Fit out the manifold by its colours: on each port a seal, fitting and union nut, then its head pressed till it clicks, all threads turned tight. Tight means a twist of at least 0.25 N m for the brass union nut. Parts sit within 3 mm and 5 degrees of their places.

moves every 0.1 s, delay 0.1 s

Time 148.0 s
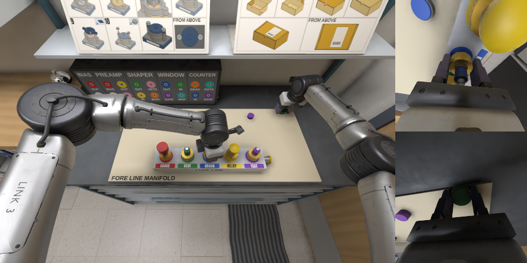C558 R602647370500599514600500499039e606588283 L512634309500600500512500401043e435561299 E500559

L499502501500553500500
L499502501500553500500e500501500
L499502501500553500500
L499502501501554500500
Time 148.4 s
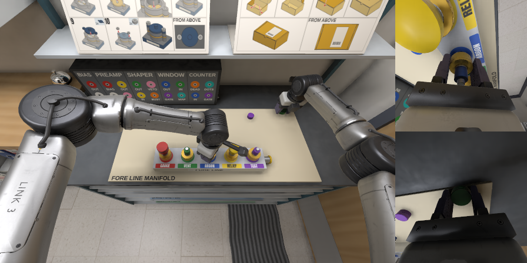C558 R602647370500599514600500499039e606588283 L512633309500600500437500422043e435562299 E500559

L499502501501554500500e499501500
L500502501500553500500
L500502501500553500500
L500502501501554500500e499501500
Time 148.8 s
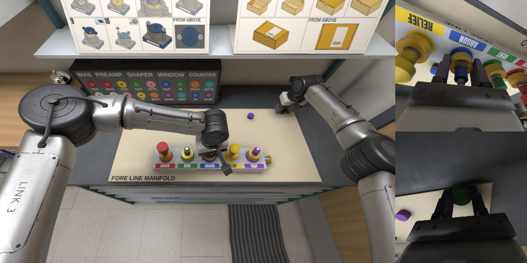C558 R602647370500599514600500499039e606588283 L512634309500600500400500491043e435563299 E500559

L500502501501554500500
L500502501500553500500
L500502501500553500500e499502500
L500502501500550500510
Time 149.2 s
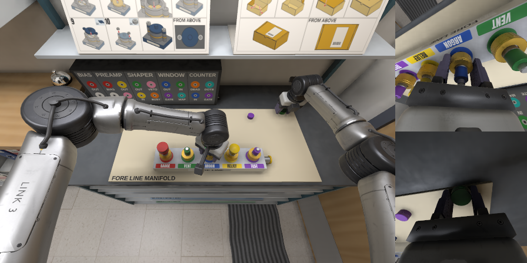C558 R602647370500599514600500499039e606588283 L512634309500600500424500565043e434564299 E500559

L500502501500532500508
hold
hold
L500500500500500500500
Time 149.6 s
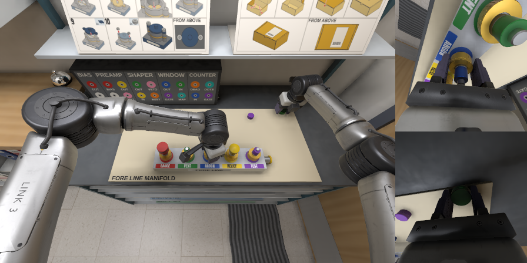C558 R602647370500599514600500499039e606588283 L512634309500600500462500593051e434565299 E500559

hold
hold
L500500500
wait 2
L500500500500477500500
L500500500500454500500e501498500
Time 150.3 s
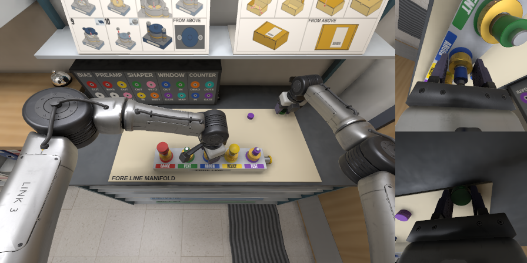C558 R602647370500599514600500499039e606588283 L512634309500600500462500593051e434565299 E500559

L500500500500445500500
L500500500500444500500e501497500
L500500500500444500500
L500500500500444500500
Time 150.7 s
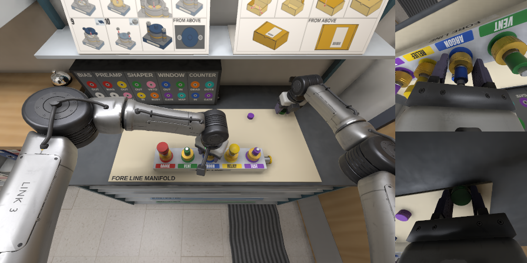C558 R602647370500599514600500499039e606588283 L512634309500600500409500542051e434564299 E500559

L500500500500444500500e501499500
L500500500500444500500
L500500500500444500500e502497500
L500500500500445500500
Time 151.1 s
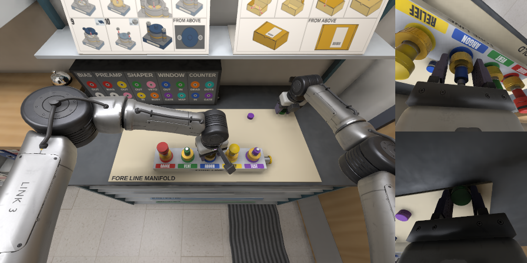C558 R602647370500599514600500499039e606588283 L512634309500600500408500460051e434564299 E500559

L500500500500444500500e502497500
L500500500500444500500
L500499500500444500500e502497500
L500500500500444500500
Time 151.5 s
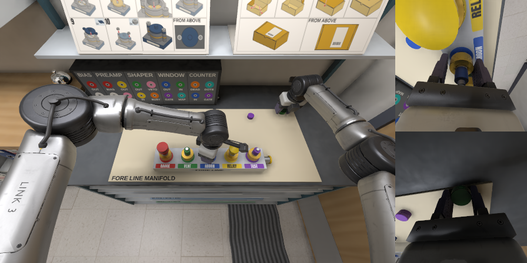C558 R602647370500599514600500499039e606588283 L512634309500600500468500405051e435563299 E500559

L500500500500444500500e502497500
L500500500500444500500
L500499500500445500500e502497500
L500500500500445500500
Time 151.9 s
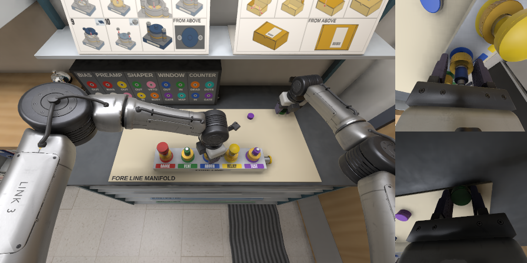C558 R602647370500599514600500499039e606588283 L512634309500600500539500408051e435562299 E500559

L500500500500444500500e502496500
L500500500500444500500
L500500500500444500500e500494499
L500500500500447500460
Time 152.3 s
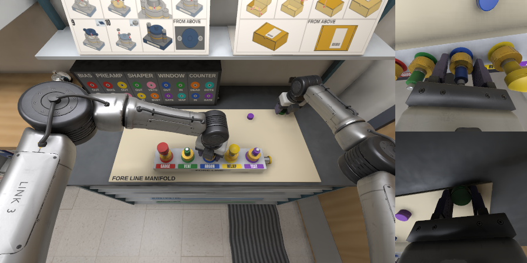C558 R602648370500599514600500499039e606589283 L512635309500600500597500477051e436561299 E500559

L500499500500464500460
L500500500500487500460
L499501500500517500500
L500500500500542500500e498501500
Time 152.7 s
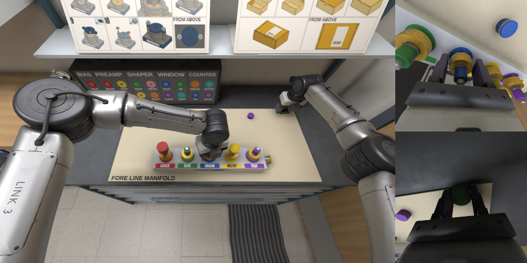C558 R602647370500599514600500499039e606588283 L512634309500600500596500529051e436559299 E500559

L500500500500554500460
L500500500500556500490
L500500500500556500490e498501500
L499500500500556500490
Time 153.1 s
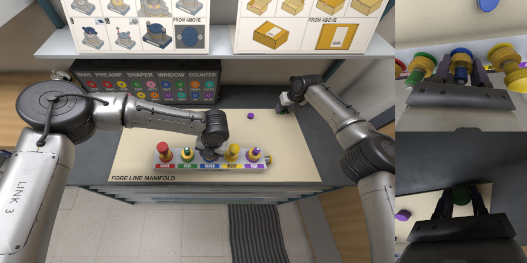C558 R602647370500599514600500499039e606588283 L512634309500600500591500459043e436561299 E500559

L499500500500556500500
L499500500500556500500e498502500
L499500500500556500500
L499500500500556500500
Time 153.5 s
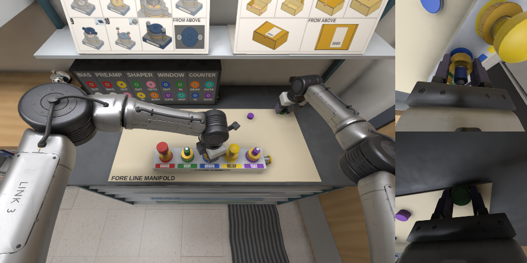C558 R602647370500599514600500499039e606588283 L512634309500600500531500405043e435562299 E500559

L499500501500556500500e498502500
L499500501500556500500
L499500501500556501500
L499500501500556501500e500500500
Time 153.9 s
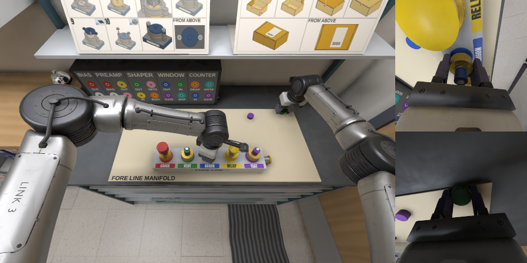C558 R602647370500599514600500499039e606588283 L512634309500600500450500413043e435563299 E500559

L499500501500556500500
L499500502500556500500
L499500502500556500500e500500500
L499500502500555500500
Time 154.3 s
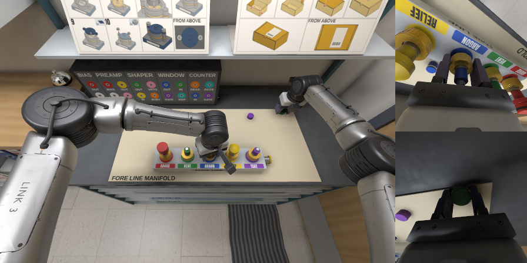C558 R602647370500599514600500499039e606588283 L512635309500600500402500479043e434564299 E500559

L500500502500556500500
L500500502501556500500e500502500
L500500502501556500500
L500500502500552500510e500500500
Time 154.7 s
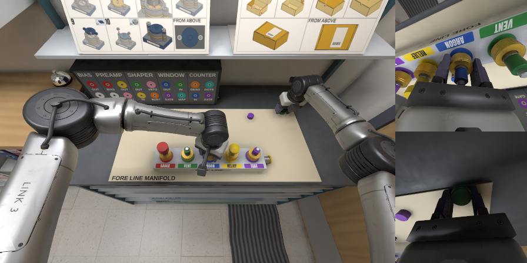C558 R602647370500599514600500499039e606588283 L512634309500600500419500558043e434565299 E500559

L500500501500533500508
hold
hold
hold
